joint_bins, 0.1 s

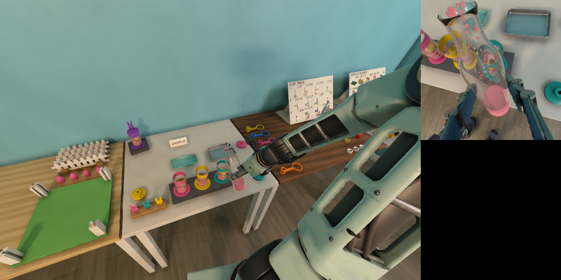R joints 72 26 49 137 35 15 -99, 425 -61 159, 39 32 -86, 62 -78 0, 58. Torso joints 376. Base. Camera 3 122 740, 74 -12 -66, -16 -99 0

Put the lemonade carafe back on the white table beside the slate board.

139 148 134 118 121 128 122 83 128 128 128 128
